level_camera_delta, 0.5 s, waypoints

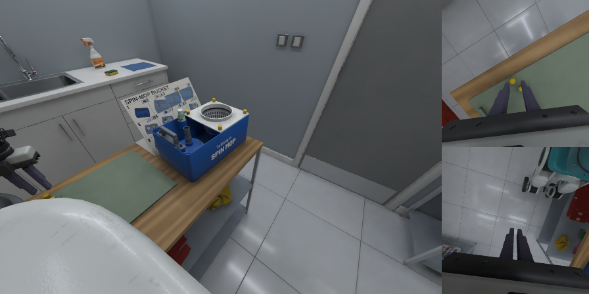R 395 259 -2, -1 100 1, -86 -2 51, 9. L -669 499 354, 1 100 0, 86 0 51, 32. Base. Head 34 40. Camera 568, 0 65 76, 100 0 0

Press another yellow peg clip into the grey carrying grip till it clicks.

R500500500500500500501 L490513495500496501500 B500500500
